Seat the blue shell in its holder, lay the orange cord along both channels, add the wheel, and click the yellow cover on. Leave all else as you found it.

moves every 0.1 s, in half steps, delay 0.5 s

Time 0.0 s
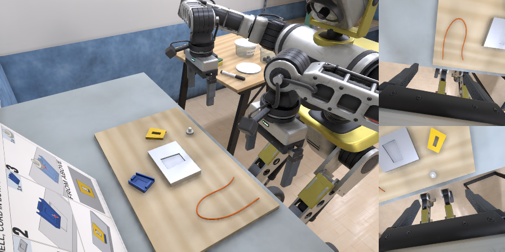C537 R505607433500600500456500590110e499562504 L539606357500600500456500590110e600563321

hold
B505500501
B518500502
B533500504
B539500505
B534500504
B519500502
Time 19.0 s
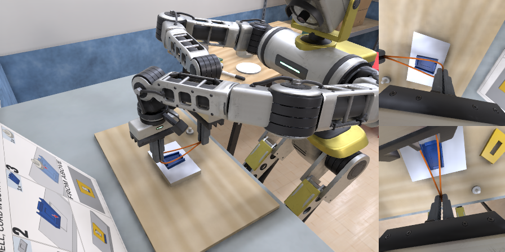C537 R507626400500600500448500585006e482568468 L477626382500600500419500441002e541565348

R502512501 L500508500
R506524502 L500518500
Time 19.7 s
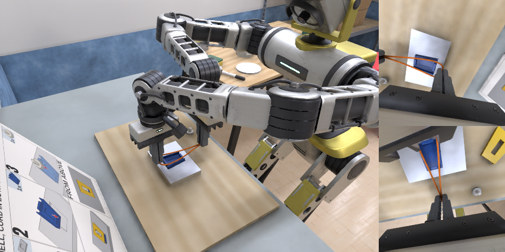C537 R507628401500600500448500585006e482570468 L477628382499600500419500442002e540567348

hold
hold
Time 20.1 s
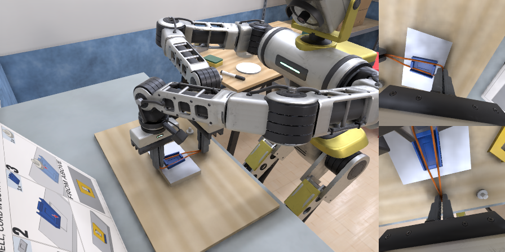C537 R507634401500600500448500585006e482573468 L477632382500600500419500442002e540569348

L500500500
hold
R500496500 L501494498
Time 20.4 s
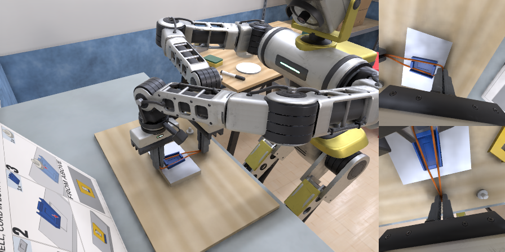C537 R507634401500600500448500585006e482573468 L477632382500600500419500442002e540569348

R499468502 L501470498
R498442508 L506446494
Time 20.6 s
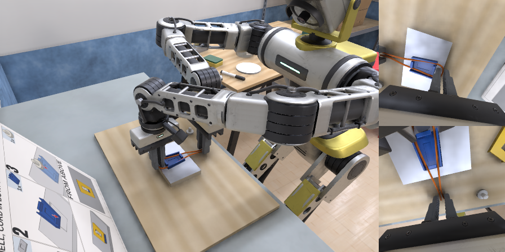C537 R507634401500600500448500585016e482573468 L477632382500600500419500442013e540569348

R485446533 L528444473
R472466562 L551456447e549468440
R462484585 L566468431e564472426
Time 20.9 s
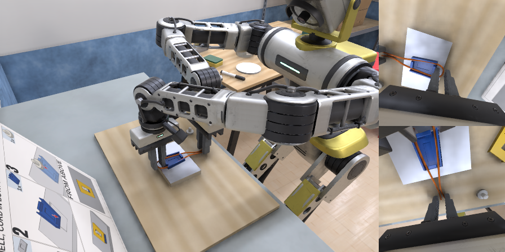C537 R507634401500600500448500585016e482573468 L477632382500600500419500442013e540569348

R460496590 L574474425e573478425
R470508568 L578478422
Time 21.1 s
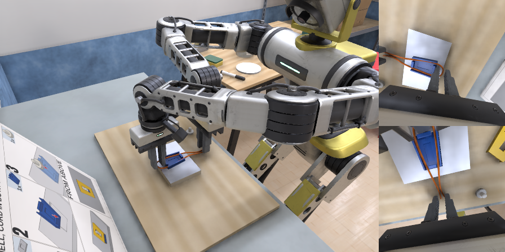C537 R507631401500600500448500585016e482571468 L477630382500600500419500442013e540568348

R481514538 L576480421
R493510517 L573480423
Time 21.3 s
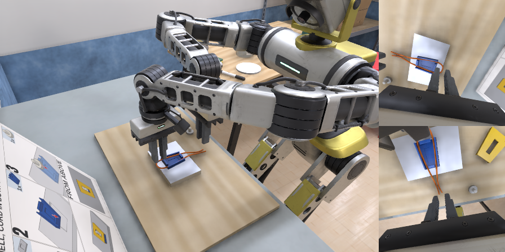C537 R506625404500600500448500585016e482568472 L480623380500600499419499442013e543564345

L569480428501500498500
R500502500 L556484444
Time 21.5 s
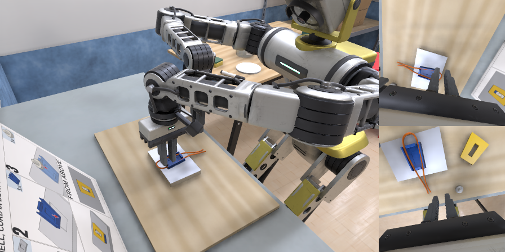C537 R502623413500600500448500585016e481568482 L487619372499600500419499442013e550561337

L538490462
L519496481
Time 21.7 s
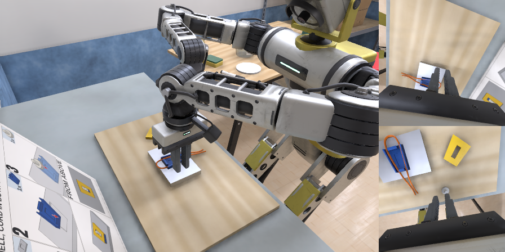C537 R498623421500600499448501585016e481569491 L495617364499600499419499442013e558559329

Le506492500
hold
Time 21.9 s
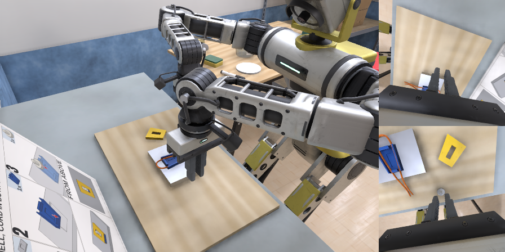C537 R497625423500600500448500585016e481570494 L501615358499600500419499442013e568559323

hold
hold
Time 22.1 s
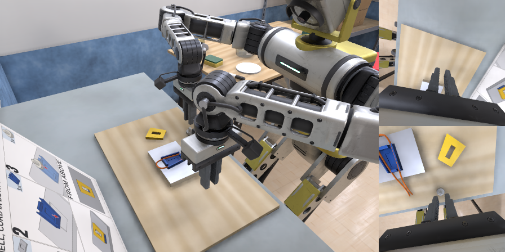C537 R497625423500600500448500585016e481570494 L510613349499600500419499441013e575560318

hold
hold
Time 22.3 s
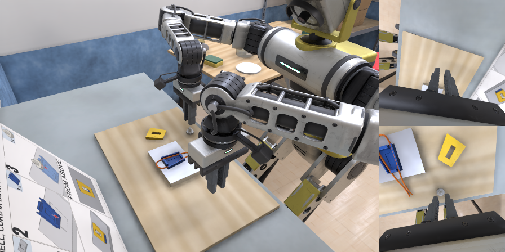C537 R497625423500600500448500585016e481570494 L512612347499600500419500442013e578560317

R501516496500500500510
R500532494
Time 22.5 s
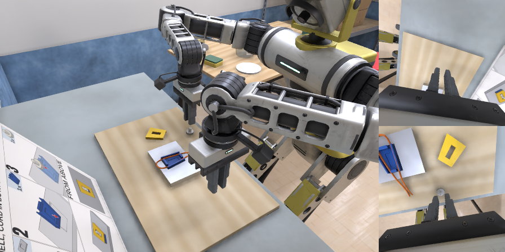C537 R497625423500600500448500585016e481570494 L512612347500600500419500442013e578559317

R499536496
R501530498
R500518500
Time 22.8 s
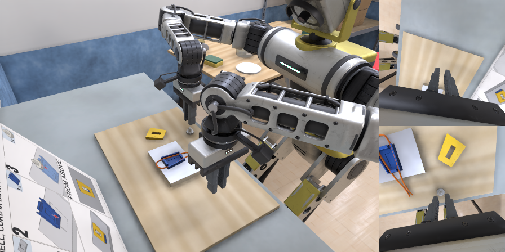C537 R497625423500600500448500585016e481570494 L512612347500600500419500442013e578559317

hold
hold
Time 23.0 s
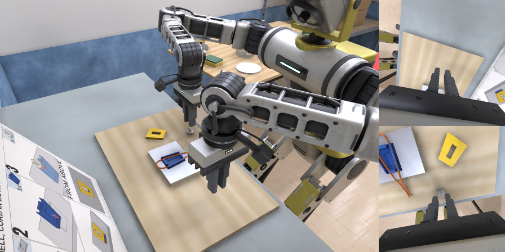C537 R497627423500600500448500585026e481571493 L512612347500600500419500442013e578559317

hold
R500500500500500500474 L500500500500500500540
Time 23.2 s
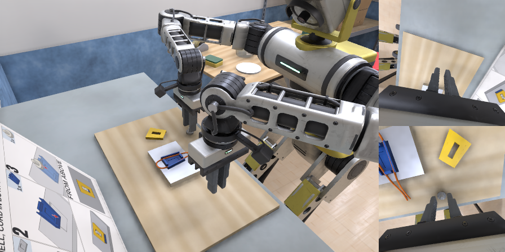C537 R497631422500600500448500585026e481573492 L512612347500600500419500442013e578559317

L500500500500500500540
L500500500500500500540
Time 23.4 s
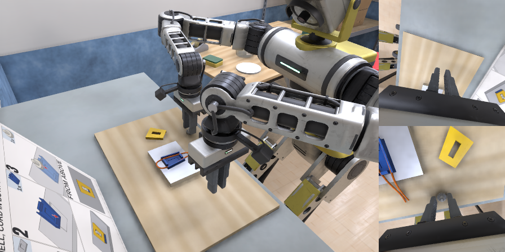C537 R497633422500600500448500585026e481574492 L512612347500600500419500442013e578559317

L500500500500500500527
hold
hold
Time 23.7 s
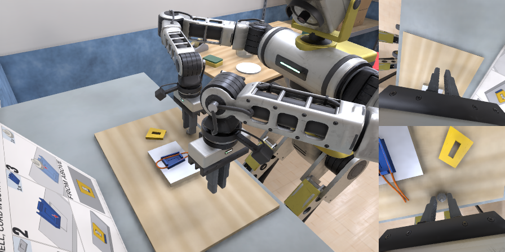C537 R497633422500600500448500585026e481574492 L512612347500600500419500442013e578559317

R501484498
R499458497
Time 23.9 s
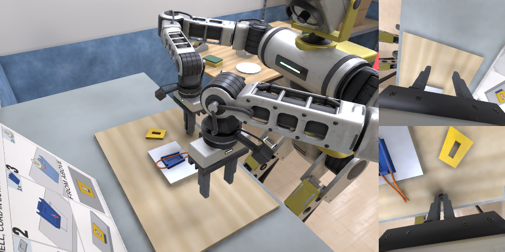C537 R497633422500600500448500585008e481574492 L512612347500600500419500442064e578559317

R493450477e502468482
R481468441
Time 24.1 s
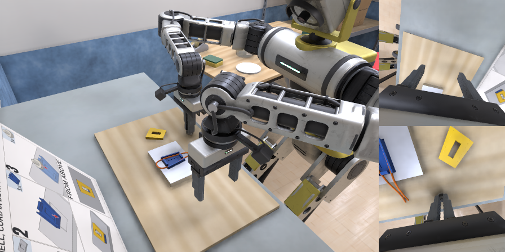C537 R497633422500600500448500585008e481574492 L512612347500600500419500442080e578559317

R471486413
R466496403
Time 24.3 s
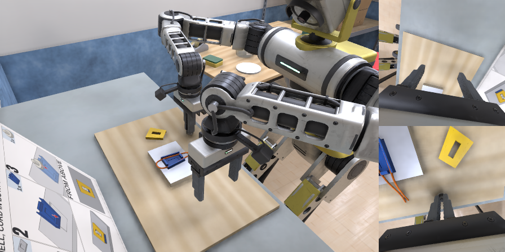C537 R497632422500600500448500585008e481574492 L512612347500600500419500442080e578559317

R465500400
R466500403
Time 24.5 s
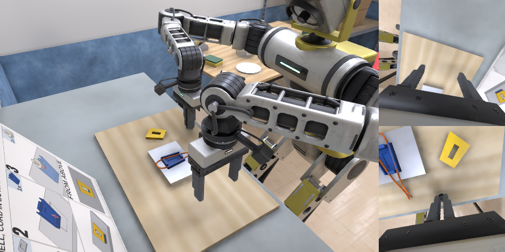C537 R497627422500600500448500585008e481572492 L512612347500600500419500442080e578559317

R473504420
R483512448
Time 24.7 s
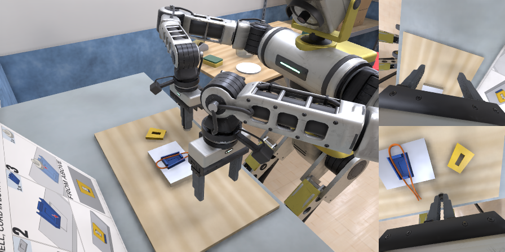C537 R494624414500600500448500585008e481569487 L512612347500600500419500442080e578559317

R489514475
R494508492
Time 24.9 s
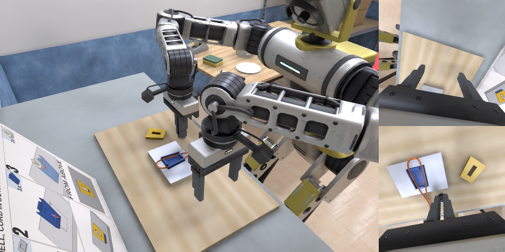C537 R492624406500600501448500585008e481569477 L512612347500600500419500442080e578559317

hold
hold
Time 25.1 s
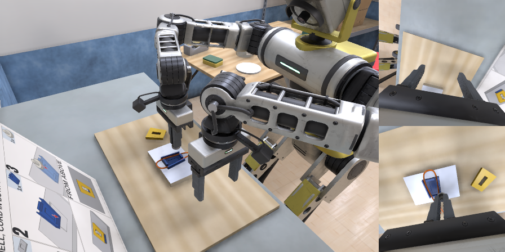C537 R487624393501600501448500585008e482570466 L512612347500600500419500442080e578559317

hold
hold
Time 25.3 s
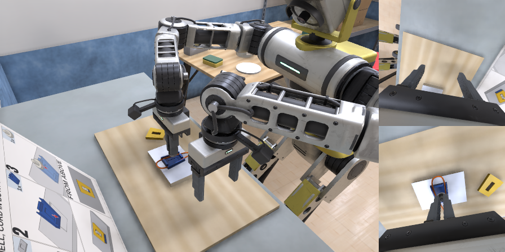C537 R486625388500600500448500585008e484570461 L512612347500600500419500442080e578559317

hold
hold
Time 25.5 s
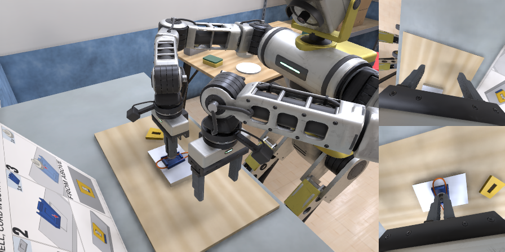C537 R486626388500600500448500585008e484571460 L512612347500600500419500442080e578559317

R501508498
R501518498
R501520498
R500516500
R500510500
hold
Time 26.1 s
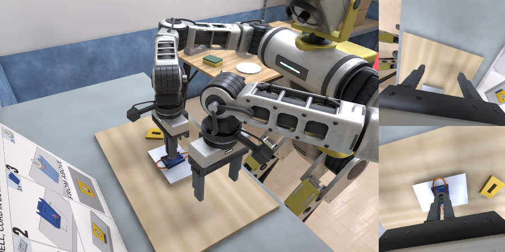C537 R485626388500600500448500585008e484571460 L512612347500600500419500442080e578559317

hold
R500502500501500498514
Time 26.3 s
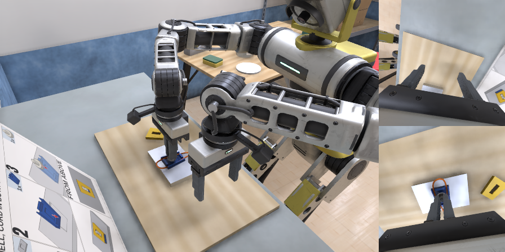C537 R485628387500600500448500585008e484572460 L512612347500600500419500442080e578559317

hold
R500502500500500500500
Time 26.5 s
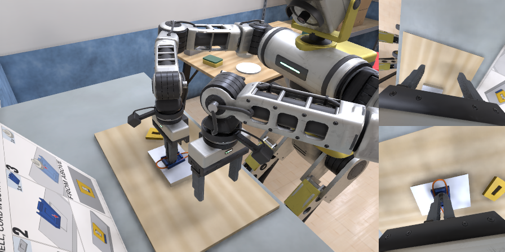C537 R486630387500600500448500585008e484573459 L512612347500600500419500442080e578559317

hold
R499486502500502500500
R499462504
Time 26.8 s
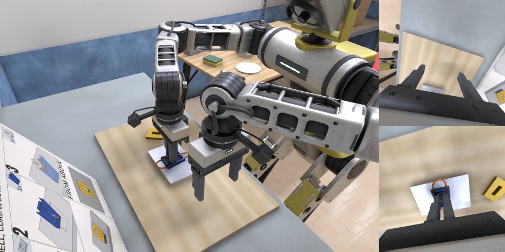C537 R486630387500600500448500585008e484573460 L512612347500600500419500442080e578559317

R490456524500516500500
R473474558500538500500
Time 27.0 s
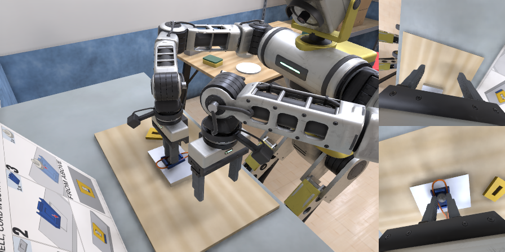C537 R485630387501600500448500585022e484573459 L512612347500600500419500442080e578559317

R460492584500554500500
R458498592500560500500e488492591
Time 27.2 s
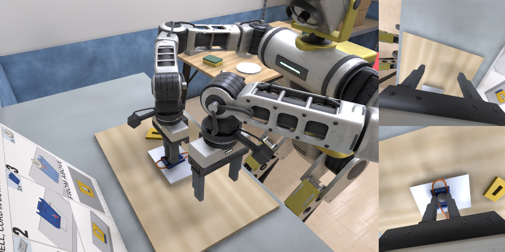C537 R486630388500600500448500585022e484573459 L512612347500600500419500442080e578559317

R460500592500558500500e494492591
R461500588500556500500
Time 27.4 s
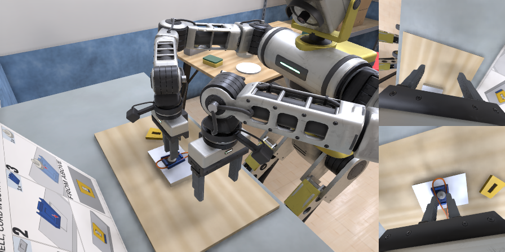C537 R485625388500600500450500586022e484571460 L512612347500600500419500442080e578559317

R468506572500546500500
R480512544502528501500
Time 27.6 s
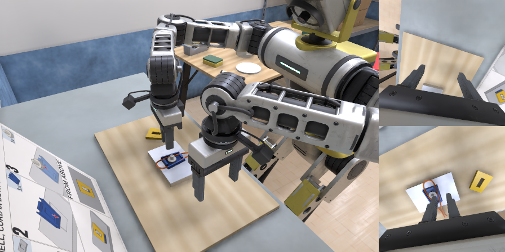C537 R482623396500600500465500594022e482570466 L512612347500600500419500442080e578559317

R491512520503514499500
R498506508
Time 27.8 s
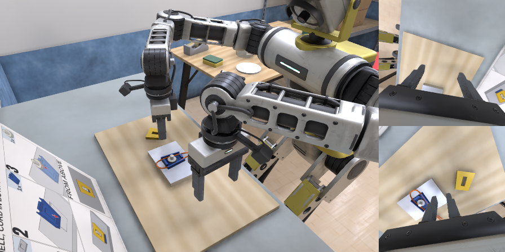C537 R477623406500600500488500599022e481569476 L512612347500600500419500442080e578559317

R499502502
hold
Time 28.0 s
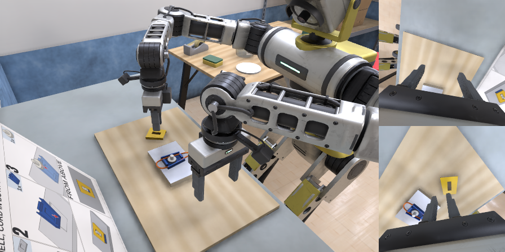C537 R474623414500600499504501600022e481569486 L512612347500600500419500442080e578559317

hold
hold
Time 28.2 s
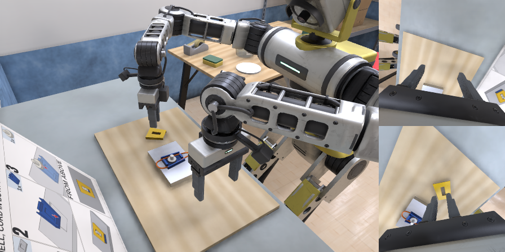C537 R471624419500600500517500599022e481569491 L512612347500600500419500442080e578559317

hold
hold
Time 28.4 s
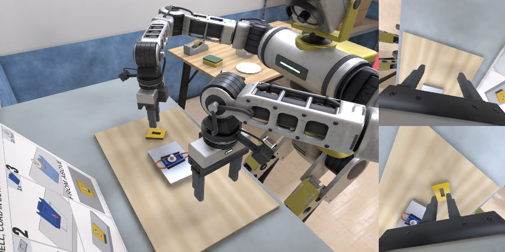C537 R471625420500600500518500598022e481570491 L512612347500600500419500442080e578559317

R500522500500500500535
R502542501
R501546503
R500538500
R500522500
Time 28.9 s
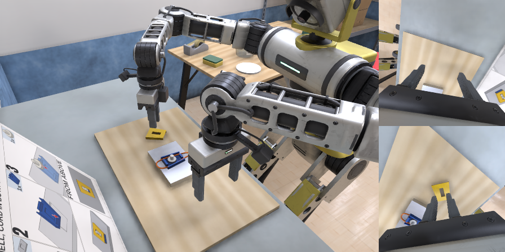C537 R471625420500600500518500598022e481570491 L512612347500600500419500442080e578559317

R500508500
hold
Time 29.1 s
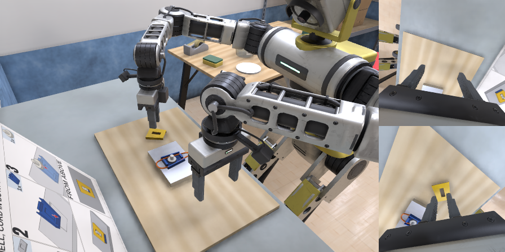C537 R471625420500600500518500598023e481571491 L512612347500600500419500442080e578559317

hold
R500500500499500502460
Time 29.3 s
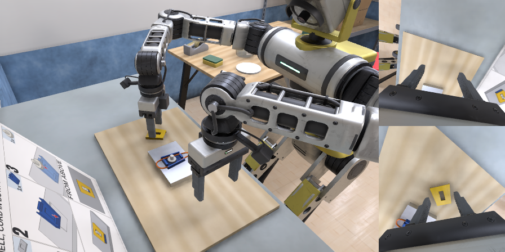C537 R471632420501600500518500598057e481573491 L512612347500600500419500442080e578559317

R500500500499500502460
R500500500500500500460
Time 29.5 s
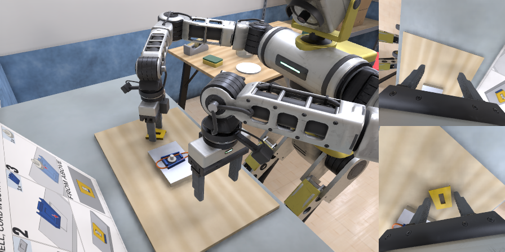C537 R471635420501600500518500598057e480574491 L512612347500600500419500442080e578559317

R500500500500500500490
R500494500500500500490
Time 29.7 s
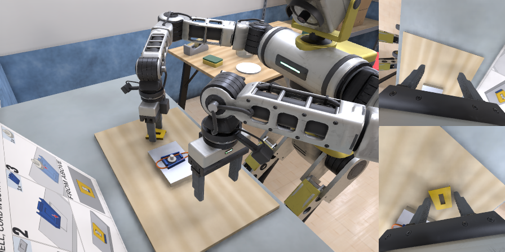C537 R471635420500600500518500598057e481574491 L512612347500600500419500442080e578559317

R500470500500500500490
R502448494500496500500
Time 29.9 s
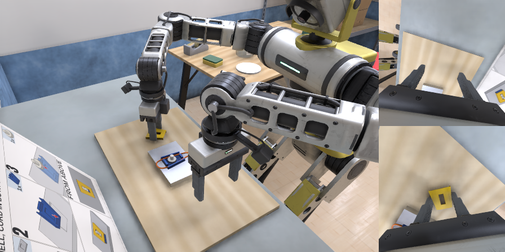C537 R471635420500600500518500598045e480574491 L512612347500600500419500442080e578559317

R514450471500482500500
R527466443500464500500
R538484422500448500500e500486422
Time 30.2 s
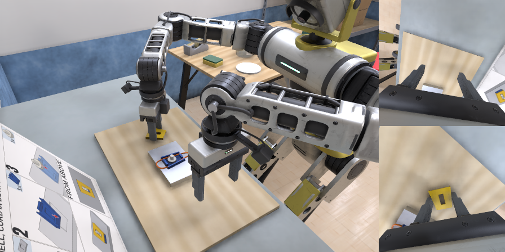C537 R471635420500600500518500598046e481574491 L512612347500600500419500442080e578559317

R542496408500440500500
R543502407500440500500
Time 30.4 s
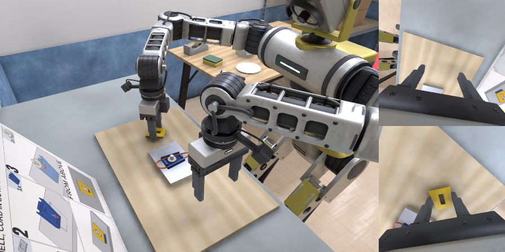C537 R471632420500600500518500598046e481573491 L512612347500600500419500442080e578559317

R540506414500444500500
R532504433498456499500
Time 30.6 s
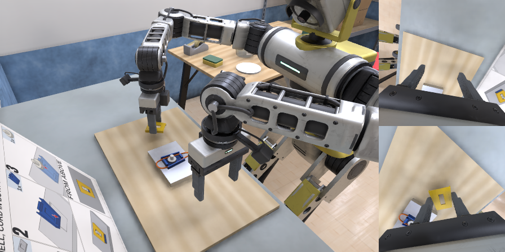C537 R472626417500600500512500599046e481571489 L512612347500600500419500442080e578559317

R523502455498472499500
R511500478498486499500
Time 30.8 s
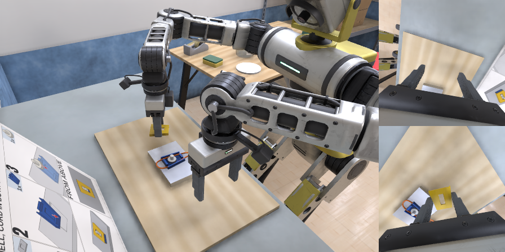C537 R476624409500600500493500600046e481570481 L512612347500600500419500442080e578559317

hold
R498500499
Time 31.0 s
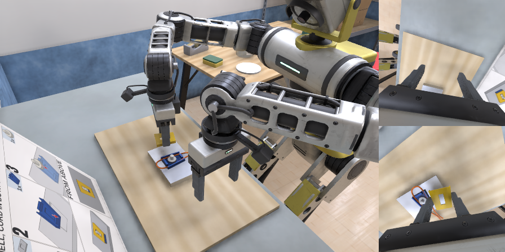C537 R481624399500600500470500595046e482570471 L512612347500600500419500442080e578559317

hold
R500500500
